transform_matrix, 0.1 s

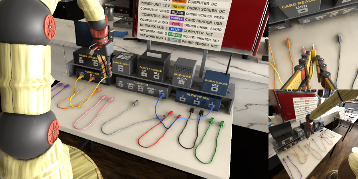R 559 377 168, 19 3 -98, 20 -98 1, 11. Base. Camera -83 -434 682, 62 60 -51, 71 -70 3
matrix: 0.960 0.205 0.192 0.559 0.202 -0.979 0.034 0.377 0.195 0.006 -0.981 0.168; gripper: 0.011
base: 0.000 0.000 0.000

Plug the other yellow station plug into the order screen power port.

matrix: 0.950 0.256 0.180 0.522 0.252 -0.967 0.044 0.420 0.186 0.004 -0.983 0.172; gripper: 0.000
